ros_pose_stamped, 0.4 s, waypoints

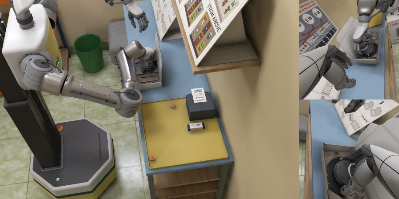R 560 115 827, 1 1 -100, 69 72 1, 80, tips 11 2 134, 26 99 135, 7 99 135, -11 43 70. L 542 306 934, 5 -7 -100, -63 77 -9, 40, tips 14 -23 134, 25 -79 136, 6 -79 136, -11 -79 132. Base. Camera 455 -1254 2170, 5 64 -77, 99 -15 -6
right_pose: {position: {x: 0.5601, y: 0.1147, z: 0.8273}, orientation: {x: 0.371, y: 0.929, z: 0.004, w: 0.003}}
right_gripper: {position: 0.0805}
right_thumb: {thumb_x: 0.0106, thumb_y: 0.0020, thumb_z: 0.1338}
right_index: {index_x: 0.0262, index_y: 0.0987, index_z: 0.1353}
right_middle: {middle_x: 0.0069, middle_y: 0.0986, middle_z: 0.1352}
right_ring: {ring_x: -0.0107, ring_y: 0.0434, ring_z: 0.0697}
left_pose: {position: {x: 0.5424, y: 0.3058, z: 0.9344}, orientation: {x: -0.335, y: 0.941, z: -0.043, w: 0.013}}
left_gripper: {position: 0.0399}
left_thumb: {thumb_x: 0.0140, thumb_y: -0.0226, thumb_z: 0.1342}
left_index: {index_x: 0.0251, index_y: -0.0788, index_z: 0.1356}
left_middle: {middle_x: 0.0062, middle_y: -0.0786, middle_z: 0.1355}
left_ring: {ring_x: -0.0112, ring_y: -0.0792, ring_z: 0.1316}
base: {forward: 0.0000, left: 0.0000, turn_left: 0.000}

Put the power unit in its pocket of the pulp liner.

right_pose: {position: {x: 0.5502, y: 0.0877, z: 0.8720}, orientation: {x: 0.380, y: 0.925, z: 0.004, w: 0.002}}
right_gripper: {position: 0.0797}
right_thumb: {thumb_x: 0.0104, thumb_y: 0.0028, thumb_z: 0.1338}
right_index: {index_x: 0.0252, index_y: 0.0986, index_z: 0.1353}
right_middle: {middle_x: 0.0069, middle_y: 0.0991, middle_z: 0.1352}
right_ring: {ring_x: -0.0107, ring_y: 0.0436, ring_z: 0.0709}
left_pose: {position: {x: 0.5423, y: 0.3059, z: 0.9344}, orientation: {x: -0.335, y: 0.941, z: -0.043, w: 0.013}}
left_thumb: {thumb_x: 0.0141, thumb_y: -0.0230, thumb_z: 0.1344}
left_middle: {middle_x: 0.0069, middle_y: -0.0781, middle_z: 0.1353}
left_ring: {ring_x: -0.0111, ring_y: -0.0793, ring_z: 0.1316}
base: {forward: 0.0000, left: -0.0001, turn_left: 0.000}
